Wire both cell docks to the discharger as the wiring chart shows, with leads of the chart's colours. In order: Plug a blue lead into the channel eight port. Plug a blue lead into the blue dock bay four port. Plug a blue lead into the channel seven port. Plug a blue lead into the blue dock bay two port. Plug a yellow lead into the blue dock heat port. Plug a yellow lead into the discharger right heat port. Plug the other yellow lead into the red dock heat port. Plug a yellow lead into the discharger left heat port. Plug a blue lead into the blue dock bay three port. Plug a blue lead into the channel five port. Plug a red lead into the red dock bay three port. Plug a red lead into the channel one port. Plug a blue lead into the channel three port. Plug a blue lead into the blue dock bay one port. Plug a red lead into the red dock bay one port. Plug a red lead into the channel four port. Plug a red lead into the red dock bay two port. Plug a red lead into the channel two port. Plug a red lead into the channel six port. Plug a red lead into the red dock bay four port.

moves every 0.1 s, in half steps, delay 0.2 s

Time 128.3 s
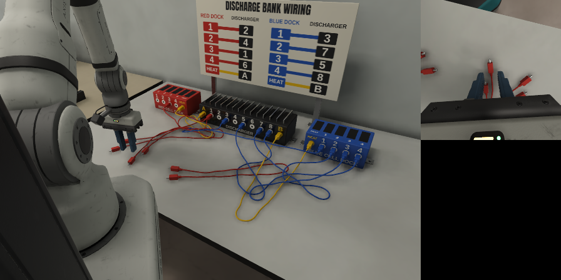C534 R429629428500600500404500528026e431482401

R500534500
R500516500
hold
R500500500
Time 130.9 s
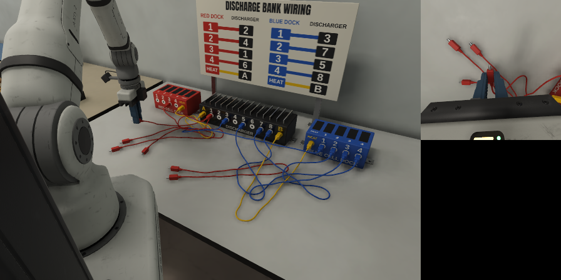C534 R430622467500600500540500592012e433490408

R501500583500614500500
R502500581500612500500
R502500581501612498500
R501500583501612498500
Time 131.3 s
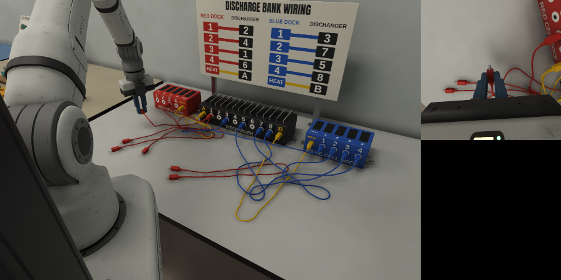C534 R431622483500600499593501536012e434500415

R501500587501612498500
R503502591502604501500
R504514589502572501500
R507528581502540501500
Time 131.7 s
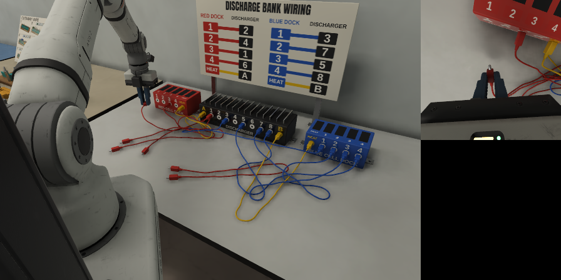C534 R431622501500600499592500461012e434514422

R507538554
R507536527
R504522509501500498500
hold
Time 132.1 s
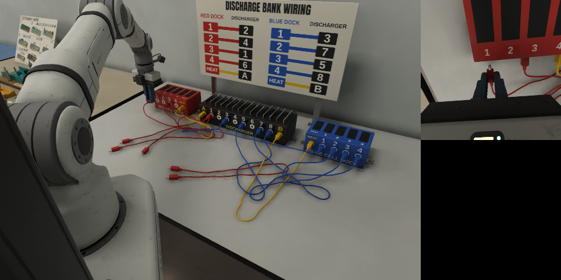C534 R432629513499600500584500445012e435531428

hold
hold
R501498498
hold
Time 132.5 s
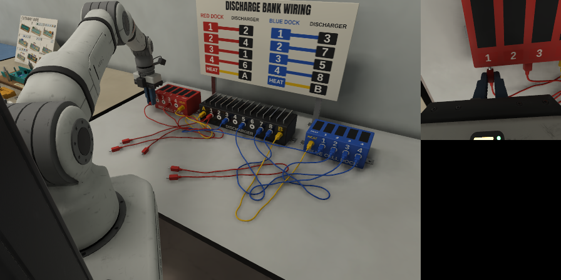C534 R432630513500600500584500445012e434533428

R502500501
R506500506
R508502510
R509500512
R509500512
